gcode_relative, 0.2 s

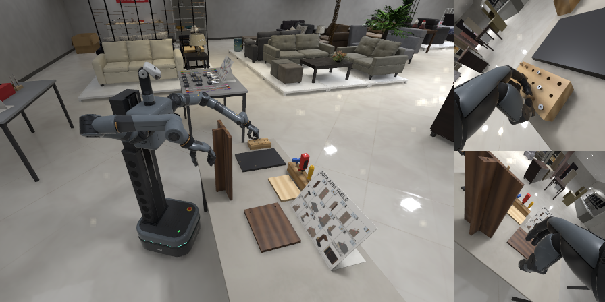R 496 -342 1157, 2 0 -100, 82 58 2, 45, tips 17 16 124, 26 78 124, 6 78 124, -15 78 121. L 615 551 773, -1 0 -100, -100 -6 1, 0, tips 17 -35 107, 25 -55 108, 6 -44 68, -13 -41 61. Base. Camera 831 -1157 1799, -21 80 -56, 97 25 -1

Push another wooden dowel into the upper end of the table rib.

T2 G91 G1 X0.0 Y0.0 Z8.5
